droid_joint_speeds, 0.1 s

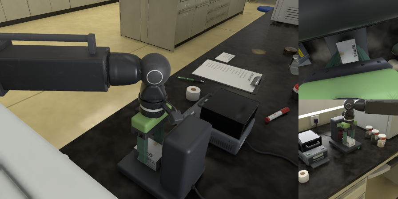R joints 51 199 0 -90 39, 500 -560 59, 0 0 -100, -100 0 0, 58. Torso joints 614. Camera 134 -824 548, 66 49 -57, 62 -79 3

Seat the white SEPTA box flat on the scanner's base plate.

[0.00, -0.007, 0.00, 0.01, 0.00, 0.11, 0.007]
